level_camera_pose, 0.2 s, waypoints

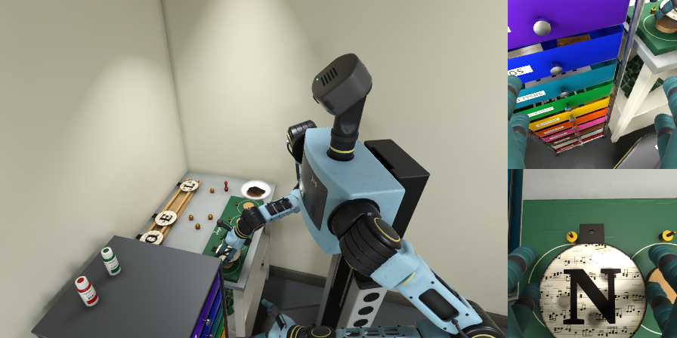R -112 872 725, -51 85 13, 25 0 97, 92, tips 19 -54 131, 19 54 131, -19 55 131, -19 -55 131. L 7 827 416, -71 52 48, 57 1 82, 112, tips 19 66 131, 19 -66 131, -19 -66 131, -19 66 131. Base. Camera 939, 0 57 82, 100 0 0
R472718431449585513525500597092t500500500i500500500m500500500r500500500 L502707354429552548557501582112t500500500i500500500m500500500r500500500 B500500500

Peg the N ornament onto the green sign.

R471718428451586513525499597092m500490501r500510501
